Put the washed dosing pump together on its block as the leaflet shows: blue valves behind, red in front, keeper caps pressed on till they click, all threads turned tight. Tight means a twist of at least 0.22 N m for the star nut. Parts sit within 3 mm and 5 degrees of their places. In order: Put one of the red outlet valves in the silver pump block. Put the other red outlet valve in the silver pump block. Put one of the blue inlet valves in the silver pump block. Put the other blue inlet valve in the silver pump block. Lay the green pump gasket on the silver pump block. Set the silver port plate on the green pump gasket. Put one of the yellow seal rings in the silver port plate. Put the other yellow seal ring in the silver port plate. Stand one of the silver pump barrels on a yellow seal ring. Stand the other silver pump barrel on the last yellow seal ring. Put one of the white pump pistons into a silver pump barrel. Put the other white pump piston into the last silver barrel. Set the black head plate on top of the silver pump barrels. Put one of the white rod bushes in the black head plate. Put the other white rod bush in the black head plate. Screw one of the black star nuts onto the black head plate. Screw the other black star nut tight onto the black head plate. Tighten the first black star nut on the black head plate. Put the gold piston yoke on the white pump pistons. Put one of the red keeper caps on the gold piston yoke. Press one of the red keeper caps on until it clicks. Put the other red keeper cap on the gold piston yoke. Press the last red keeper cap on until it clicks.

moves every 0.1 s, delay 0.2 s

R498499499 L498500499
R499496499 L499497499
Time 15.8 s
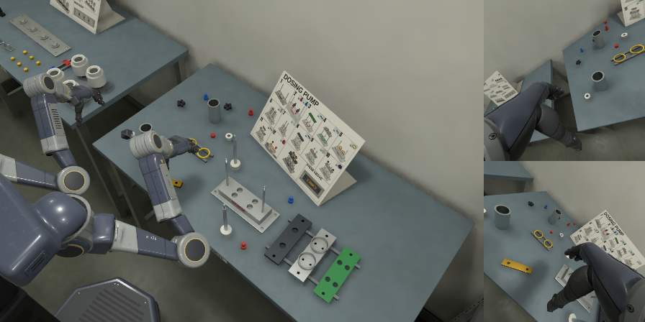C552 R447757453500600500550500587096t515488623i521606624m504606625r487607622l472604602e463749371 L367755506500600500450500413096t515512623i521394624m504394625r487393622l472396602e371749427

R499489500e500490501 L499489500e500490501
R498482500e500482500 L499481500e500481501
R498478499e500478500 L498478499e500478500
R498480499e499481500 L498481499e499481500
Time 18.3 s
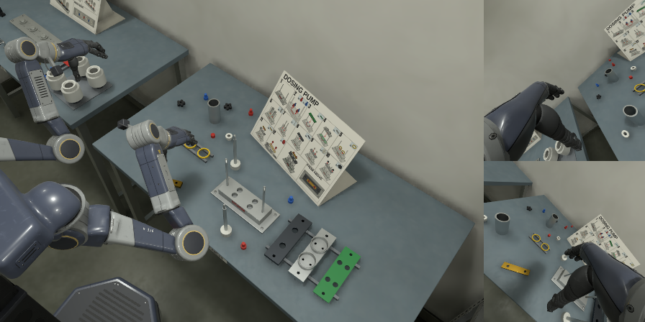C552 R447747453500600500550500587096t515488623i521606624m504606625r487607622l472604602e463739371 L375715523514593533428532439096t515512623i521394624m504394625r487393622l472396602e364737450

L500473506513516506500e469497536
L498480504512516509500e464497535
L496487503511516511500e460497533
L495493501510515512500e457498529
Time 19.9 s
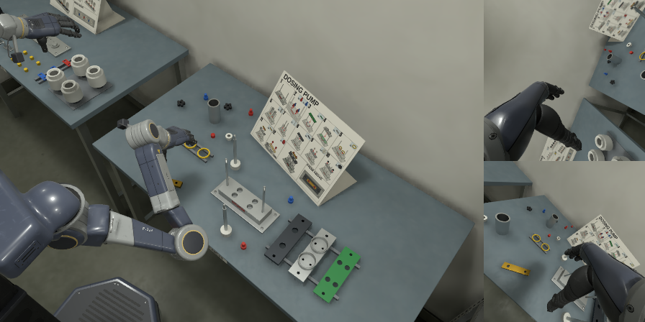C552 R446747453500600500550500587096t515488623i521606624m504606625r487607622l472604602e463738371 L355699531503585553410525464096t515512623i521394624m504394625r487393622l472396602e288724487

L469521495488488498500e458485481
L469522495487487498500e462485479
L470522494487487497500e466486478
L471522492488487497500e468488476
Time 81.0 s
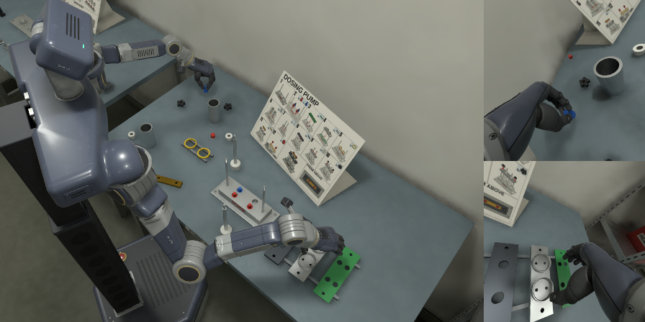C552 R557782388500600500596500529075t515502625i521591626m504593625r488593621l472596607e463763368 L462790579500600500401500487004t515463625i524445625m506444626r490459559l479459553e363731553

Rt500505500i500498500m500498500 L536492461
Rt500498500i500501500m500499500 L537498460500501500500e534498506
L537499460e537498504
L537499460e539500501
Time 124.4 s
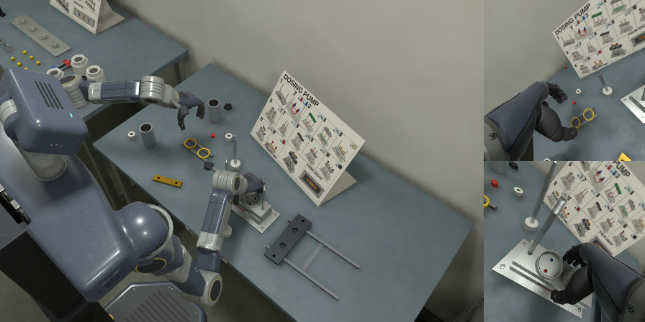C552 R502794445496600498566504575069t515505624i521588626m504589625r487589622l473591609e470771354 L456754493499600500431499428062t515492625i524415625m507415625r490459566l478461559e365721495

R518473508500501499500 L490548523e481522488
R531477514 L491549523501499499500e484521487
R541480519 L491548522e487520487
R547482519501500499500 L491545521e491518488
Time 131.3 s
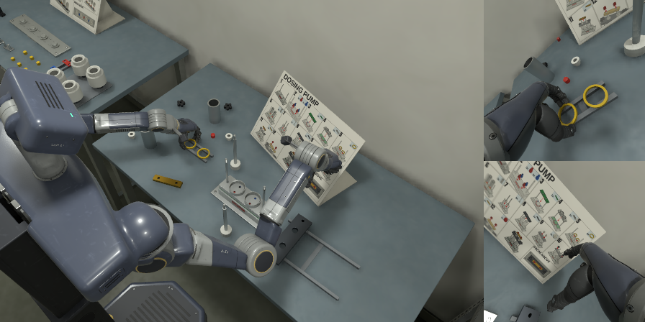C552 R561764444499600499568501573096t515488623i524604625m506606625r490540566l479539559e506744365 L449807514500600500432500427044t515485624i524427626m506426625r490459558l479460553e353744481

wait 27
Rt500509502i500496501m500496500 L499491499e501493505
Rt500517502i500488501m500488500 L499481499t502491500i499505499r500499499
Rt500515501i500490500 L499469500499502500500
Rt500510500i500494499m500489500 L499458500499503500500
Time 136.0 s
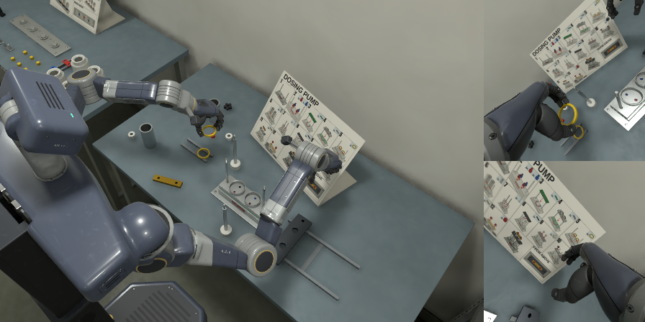C552 R562764444499600499568501573062t515509625i523585626m506585625r490540566l478539560e506744365 L473754484500600499415500447044t515486625i523427625m506426625r490457556l478459551e378716496

L533501457500505499500e543498486
L533501457500505499500e544498482
L533501458500505500500e543498479
L532505459500505500500e539500477
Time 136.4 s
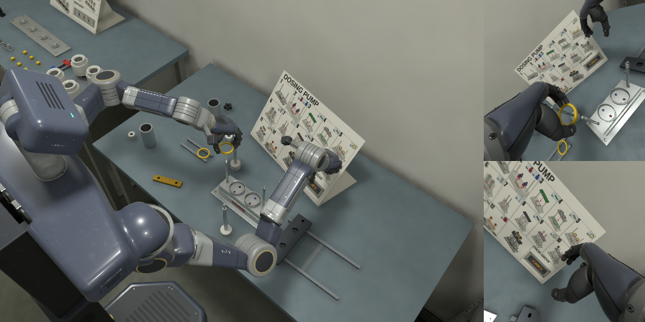C552 R562764444499600499568501573062t515509625i523585626m506585625r490540566l478539560e506744365 L489755463500600499411500453044t515486625i523427625m506426625r490457556l478459551e398714491

L528513463500505499500e533503477
L523524468500505499500
L515537479500505499500
L508546488500505499500
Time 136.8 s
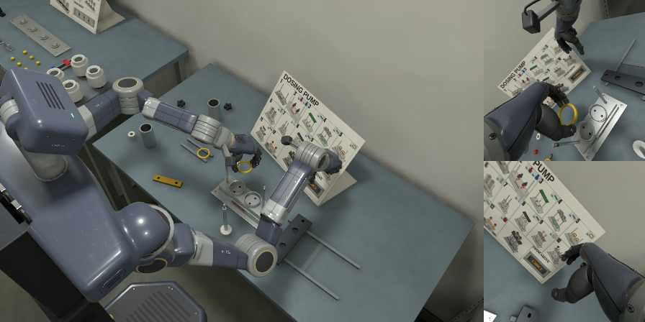C552 R562764444499600499568501573062t515509625i523585626m506585625r490540566l478539560e506744365 L504758446499600499408499460044t515486625i523427625m506426625r490457556l478459551e415714481

L502548495500505499500e498522493
L499544499500504499500e495519496
L498532501500503499500e496515497
L498521500
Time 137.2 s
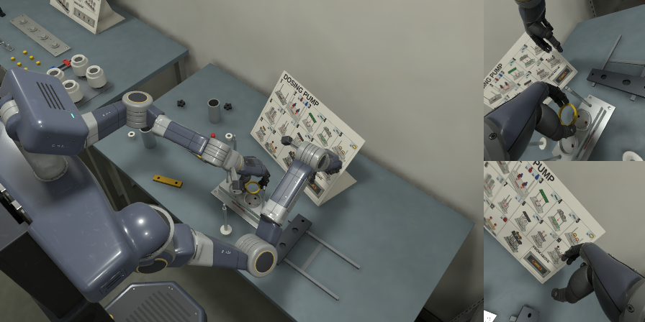C552 R562764444499600499568501573062t515509625i523585626m506585625r490540566l478539560e506744365 L509777439500600500405499467044t515486625i523427625m506426625r490457556l478459551e418722475

L498509500
L498502500
hold
hold
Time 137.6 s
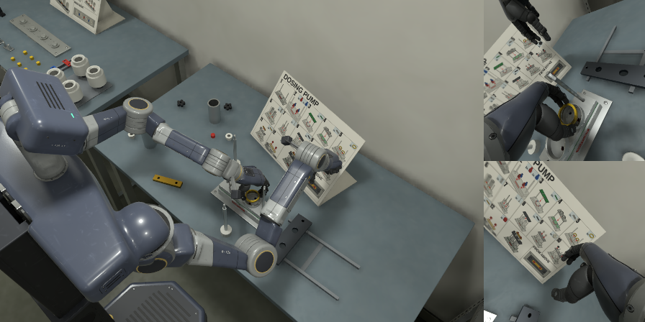C552 R562764444499600499568501573062t515509625i523585626m506585625r490540566l478539560e506744365 L509787439500600500405500470044t515486625i523427625m506426625r490457556l478459551e417727474

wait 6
R497498500 L498499501
hold
R498499500
hold
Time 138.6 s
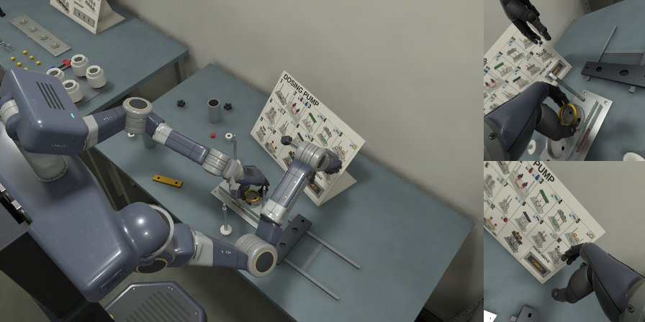C552 R561764444499600499568501573062t515509625i523585626m506585625r490540566l478539560e506744365 L509787439500600500405500470044t515486625i523427625m506426625r490457556l478459551e417727475

L499500499
L499501498
L499503498501500500500
L499504499
L499505500
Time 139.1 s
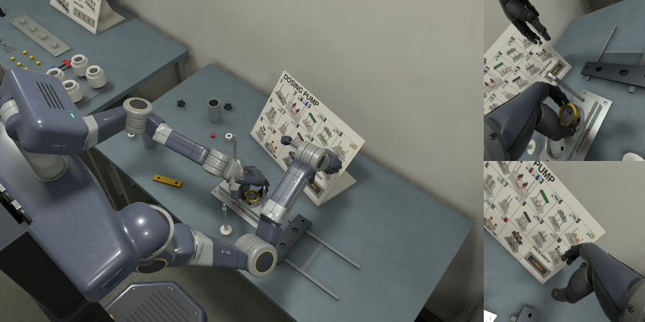C552 R561764444499600499568501573062t515509625i523585626m506585625r490540566l478539560e506744365 L509787439500600500405500470044t515486625i523427625m506426625r490457556l478459551e417727474

hold
hold
hold
Lt501495500i500502500m500502500
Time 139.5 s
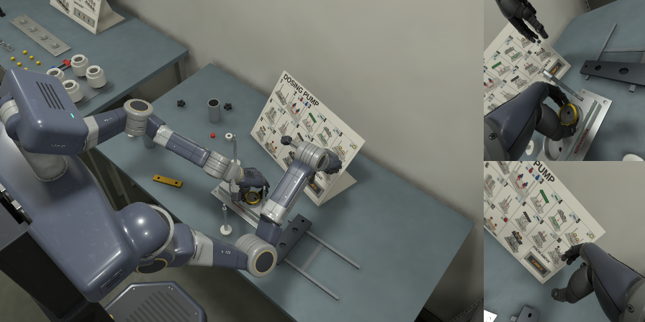C552 R561764444499600499568501573062t515509625i523585626m506585625r490540566l478539560e506744365 L509789439500600501405500470044t515486625i523427625m506426625r490457556l478459551e417728474

Lt500501500i500501500m500501500
Lt500501500i500498500m500498500
Lt500502500i500497500m500497500
Lt500503500i500496500m500496500
Lt500506500i500492500m500491500r500501502l500501502
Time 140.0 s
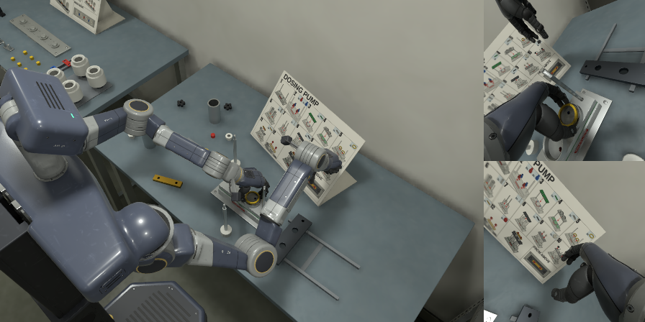C552 R561764444499600499568501573062t515509625i523585626m506585625r490540566l478539560e506744365 L509789439500600501405500470047t515488625i524426625m506425626r490457556l478459551e417728474

Lt500502500m500493500r500502506l500501504
Lr500501504l500501503
Ll501501505
Lr500502503
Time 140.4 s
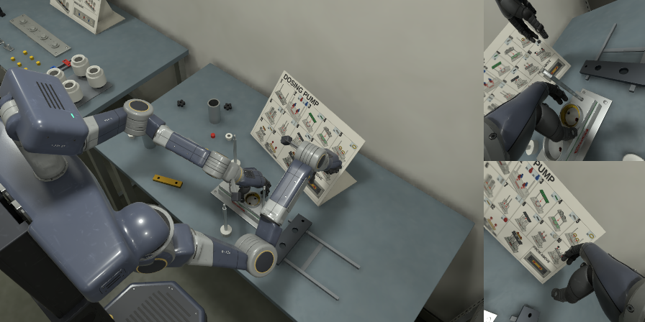C552 R561764444499600499568501573062t515509625i523585626m506585625r490540566l478539560e506744365 L509789439500600501405500470059t515491625i524418625m506417626r490459560l478460554e417728474

Lr500502504l501501504
Ll500500502
Lt500499500r500500502
hold
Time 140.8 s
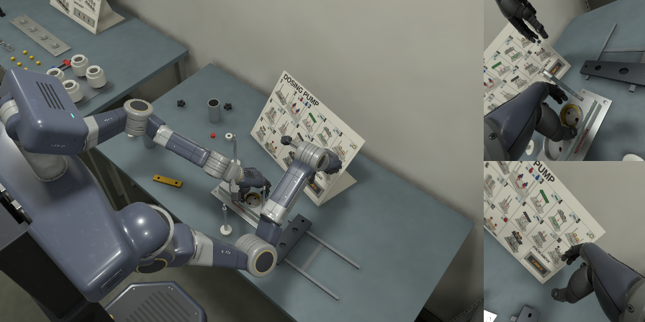C552 R561764444499600499568501573062t515509625i523585626m506585625r490540566l478539560e506744365 L509789439500600501405500470059t515491625i524417625m506417626r490461564l479461559e417728474

Lr500499501
Lr500499501
L498495500r500499501
L498487500
L499475500
L499462500500501500500e503481506
L498452500e503475508
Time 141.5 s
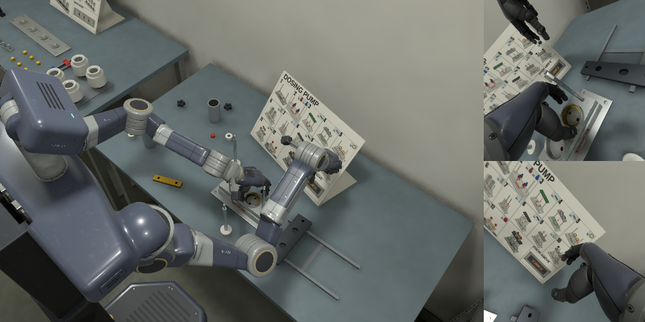C552 R561764444499600499568501573062t515509625i523585626m506585625r490540566l478539560e506744365 L509788439500600501405500470058t515490625i524417625m506417626r490460566l478461559e417727474

L498447500500501500500e504473507
L495448502500502500500e502474507
L490452506500502501500
R496495501 L482462513499502501500
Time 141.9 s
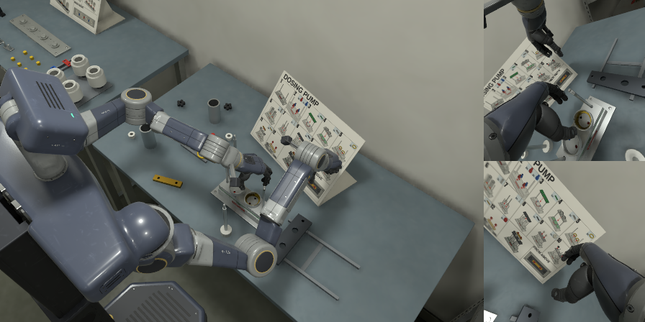C552 R561764444499600499568501573062t515509625i523585626m506585625r490540566l478539560e506744365 L509768439501600501404501471058t515490625i524417625m506417626r490460566l478461559e418718477

R493489503 L472475520499502500500
R483484509 L464489527500502500500e464500524
R469485517 L459501531e457504524
R458490523 L456507532500501500500e452510521
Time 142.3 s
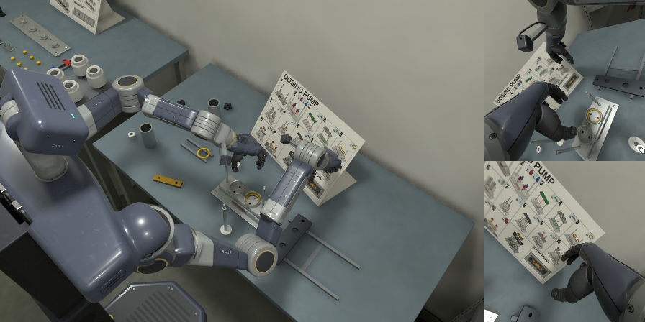C552 R561762445499600499568501573062t515509625i523585626m506585625r490540566l478539560e506744365 L502751444500600500403500474058t515490625i524417625m506416626r490460566l478461559e412711484

R452496526 L455510532500502500500e447512518
R450498527 L456510532e447511513
R450499527 L457510532500502501500e446510509
R451500527 L457510532e445509504
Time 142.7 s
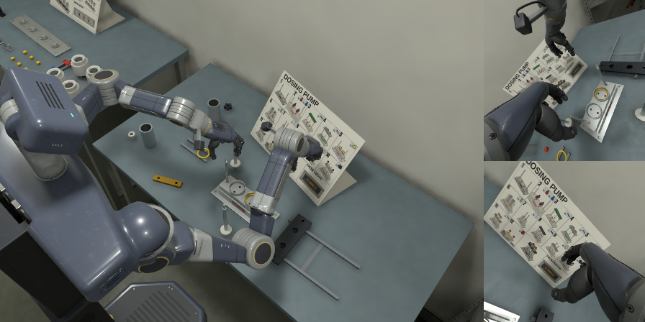C552 R545758454499600499568501573062t515509625i523585626m506585625r490540566l478539560e504744370 L484753458501600500403501476058t515490625i524417625m506416626r490460566l478461559e391715493

R451500527 L456510531499501501500e445509499
R451499527 L457509531500502500500e445507495
R451500526 L457510532500502500500
R451500526501500500500 L457510532
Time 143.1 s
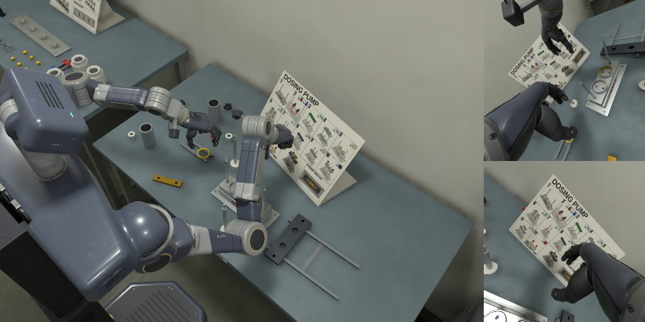C552 R524758466499600499568501573062t515509625i523585626m506585625r490540566l478539560e500745379 L465758473500600500402500478058t515490625i524417625m506416626r490460566l478461559e367719495

R452500526 L457510531500501501500
R452499527e485490528 L457509531500502501500e456503481
R452499527500500500500e484487529 L457509532e460501480
R452500526e480488529 L457510532500502500500e465503479
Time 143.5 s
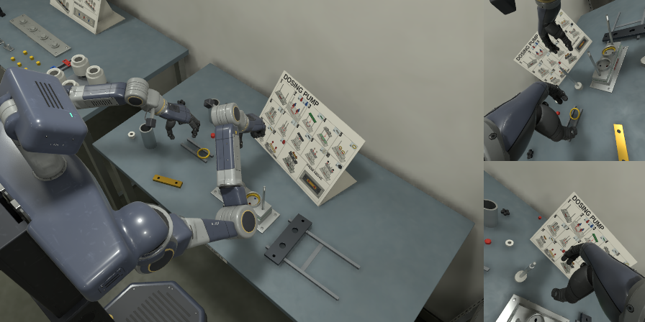C552 R502758479500600500568500573062t515509625i523585626m506585625r490540566l478539560e494744390 L447762487500600500402500481058t515490625i524417625m506416626r490460566l478461559e344723489

R452500526e477488529 L457510531e470505478
R453503525e475489527 L458509531500502500500e476505480
R455508524e473490524 L458510531e481505482
R461519520 L461513529500501501500e486506484
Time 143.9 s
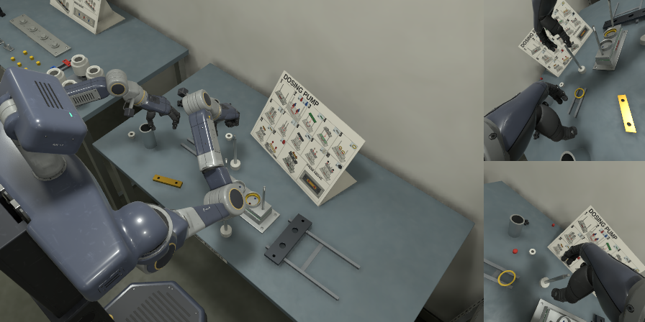C552 R481758491500600499569501573062t515509625i523585626m506585625r490540566l478539560e485739403 L428767502500600499401500483058t515490625i524417625m506416626r490460566l478461559e327724480

R471532515 L465516525501502501500e491507487
R482543508 L474518518e495508491
R492550503 L486517509
R498552499 L495511503500501500500
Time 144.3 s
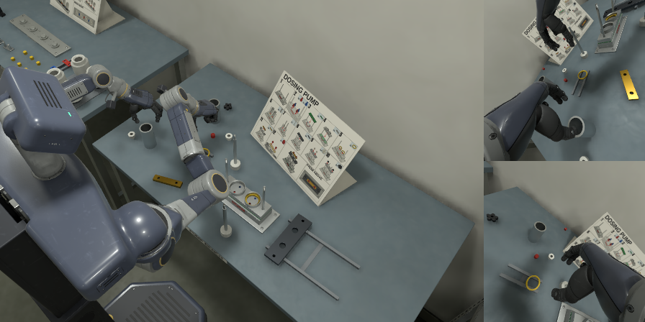C552 R464767501500600499569501573062t515509625i523585626m506585625r490540566l478539560e475737411 L411773515500600500401500485058t515490625i524417625m506416626r490460566l478461559e320727472

R501549498 L499504500
R500540498
R499527498
R499515498
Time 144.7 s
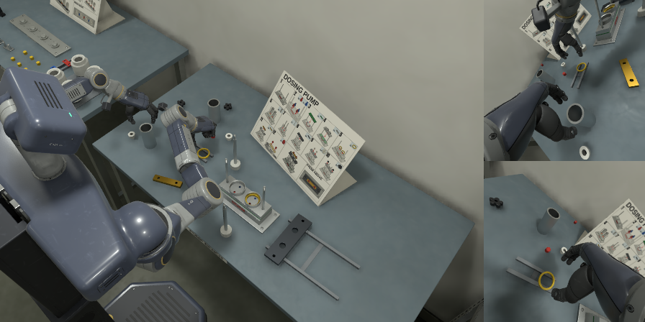C552 R462786502500600499569501573062t515509625i523585626m506585625r490540566l478539560e471744408 L407778518500600500401500487058t515490625i524417625m506416626r490460566l478461559e319730470

R500505498
hold
hold
hold
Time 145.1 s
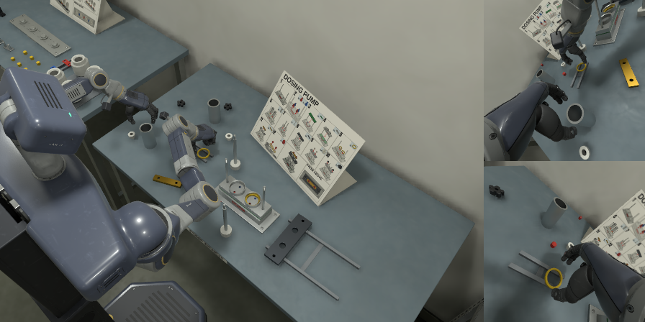C552 R462797502500600499568501573062t515509625i523585626m506585625r490540566l478539560e469746407 L407778518500600500401500487058t515490625i524417625m506416626r490460566l478461559e319730470

hold
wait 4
R502500498 L501499498
hold
L501499498
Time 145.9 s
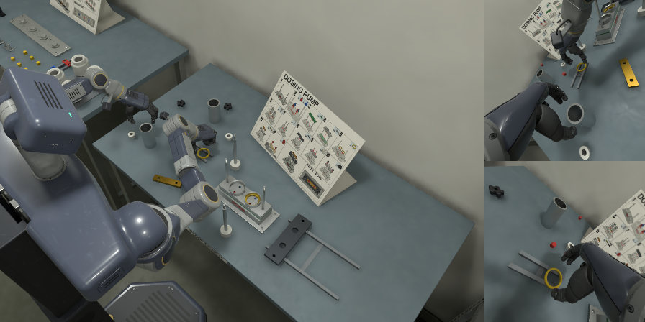C552 R462797502500600500568501573062t515509625i523585626m506585625r490540566l478539560e469746407 L407778518500600500401500487058t515490625i524417625m506416626r490460566l478461559e319730470

R500499498
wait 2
R500504497
R499509497
R499515497
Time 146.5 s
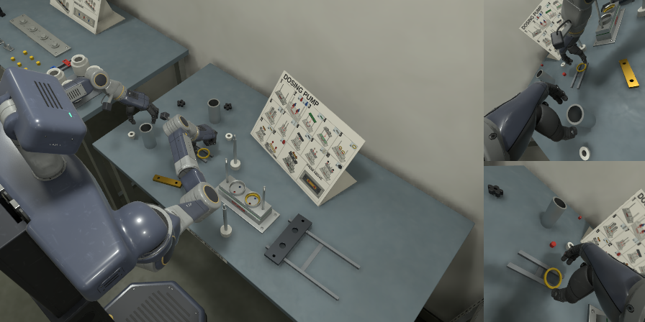C552 R462797502500600500568501573062t515509625i523585626m506585625r490540566l478539560e469746406 L407778518500600500401500487058t515490625i524417625m506416626r490460566l478461559e320730470

R499518497
R499516498
R499511498
R500505498
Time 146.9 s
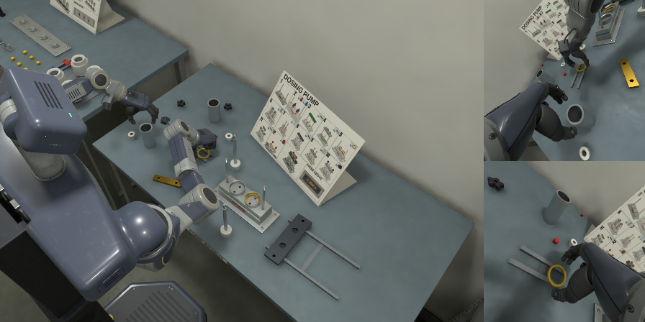C552 R462804501500600499569501573062t515509625i523585626m506585625r490540566l478539560e468748406 L407778518500600500401500487058t515490625i524417625m506416626r490460566l478461559e320730470

hold
hold
Rt500503500i500498500m500497500
Rt500505500i500497500m500495500
Ri500497500m500495500
